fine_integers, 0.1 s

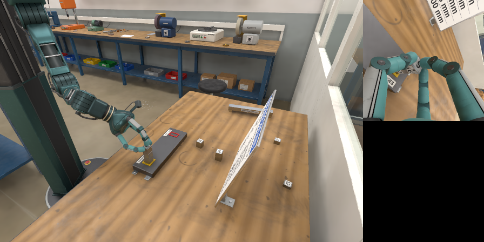R 618 -398 112, 78 -39 -48, -17 -88 45, 13, tips 0 -21 153, 1 1 150, -19 11 153. Base. Camera 776 -909 540, -5 84 -55, 100 5 -1
61804,-39827,11166,23484,823,12219,1266,0,-2071,15278,129,74,15023,-1879,1085,15266,0,0,0

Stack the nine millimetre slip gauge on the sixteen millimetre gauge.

61815,-39796,11069,23487,823,12227,918,0,-1962,15176,158,78,14981,-1679,1035,15216,23,0,1
